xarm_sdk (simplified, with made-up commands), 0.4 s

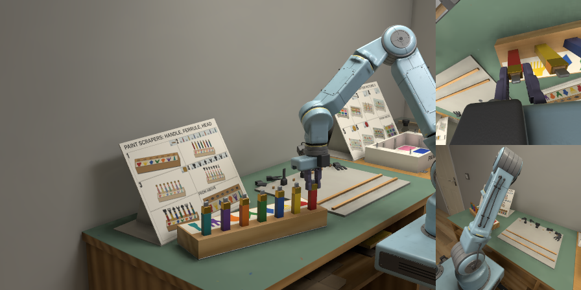R 380 213 980, -7 3 -100, 27 96 1, 23. Base. Camera -519 1579 1526, 66 -70 -26, -73 -69 0
arm.set_servo_cartesian([380.3, 213.2, 980.2, 179.7, -4.4, 164.6])
arm.set_gripper_position(269)
base.move(0.0, 0.0, 0.0)

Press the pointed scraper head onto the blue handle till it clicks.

arm.set_servo_cartesian([380.8, 211.8, 984.3, 179.6, -4.3, 164.6])
arm.set_gripper_position(355)
base.move(0.1, 0.2, 0.0)
